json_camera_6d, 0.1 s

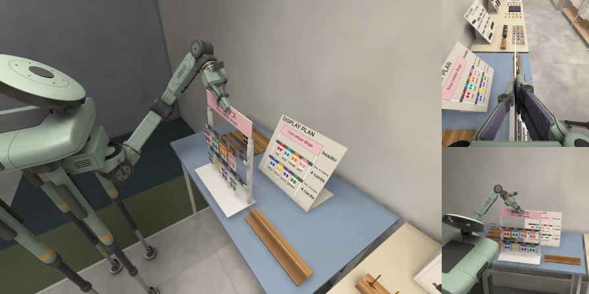R 23 -156 749, 39 91 -12, -87 33 -36, 2. Base. Camera 747, -7 -80 -60
{"arm": {"position": [0.023, -0.156, 0.749], "rotation": [0.291, -0.251, -0.923, -0.872, 0.326, -0.364], "gripper": 0.002}, "base": [0.000, 0.000, 0.000]}

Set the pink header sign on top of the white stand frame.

{"arm": {"position": [0.023, -0.159, 0.748], "rotation": [0.273, -0.285, -0.919, -0.872, 0.329, -0.362], "gripper": 0.000}, "base": [0.000, 0.000, 0.000]}
